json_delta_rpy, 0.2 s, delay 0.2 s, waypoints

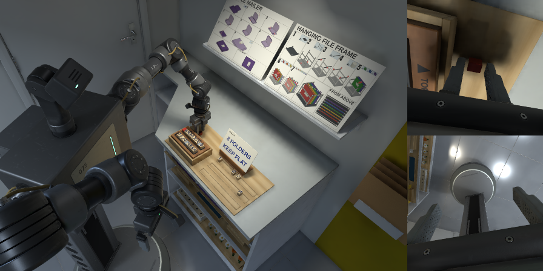R 370 -110 433, 0 0 -100, 0 -100 0, 110. L 240 651 41, 0 0 -100, 53 85 0, 31. Camera 598 -426 1223, -20 65 -73, 94 33 3

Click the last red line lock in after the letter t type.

{"right": {"position": {"x": 0.5, "y": 0.3, "z": 0.4}, "rotation": {"roll": 0.0, "pitch": 0.0, "yaw": -0.6}}, "left": {"position": {"x": 0.3, "y": 0.1, "z": -9.3}, "rotation": {"roll": 0.1, "pitch": 0.1, "yaw": -0.5}}}
